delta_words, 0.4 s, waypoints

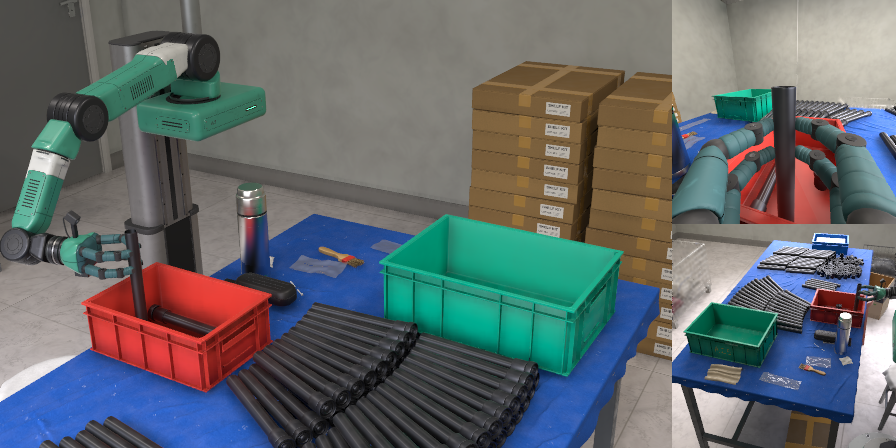R -431 712 1546, 96 0 -27, -27 0 -96, 19, tips 19 -16 145, 18 18 146, -18 18 146, -18 -17 145. Camera 1642, -1 39 92, 100 3 0

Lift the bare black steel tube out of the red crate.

R down 11 close 14t500520490i500471486m500471486r500529485
